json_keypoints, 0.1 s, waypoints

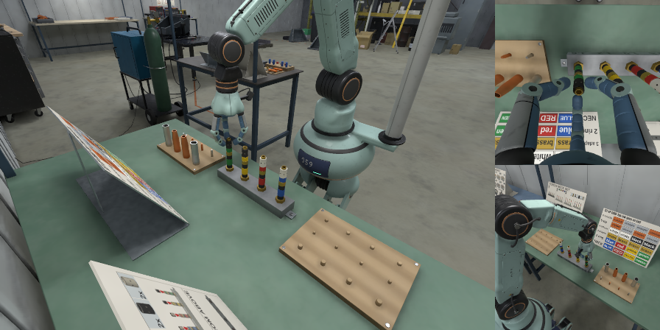R 403 -105 141, 0 0 -100, 49 87 0, 27, tips 0 -21 146, 19 11 147, -19 11 146. Base. Camera 833 404 496, -59 -58 -56, -71 70 2
{"arm": {"points": [402.3, -105.2, 260.5, 391.4, -125.7, 140.5, 414.3, -84.8, 140.6], "thumb": [0.0, -21.2, 146.5], "index": [18.6, 10.8, 146.7], "middle": [-18.7, 10.8, 146.4]}, "base": [0.0, 0.0, 0.000]}

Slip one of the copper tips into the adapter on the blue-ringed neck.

{"arm": {"points": [401.0, -116.0, 293.8, 392.5, -132.4, 173.8, 410.8, -99.8, 173.9], "thumb": [0.0, -16.2, 146.5], "index": [14.6, 7.8, 146.7], "middle": [-14.8, 8.8, 146.4]}, "base": [0.2, -0.6, 0.000]}
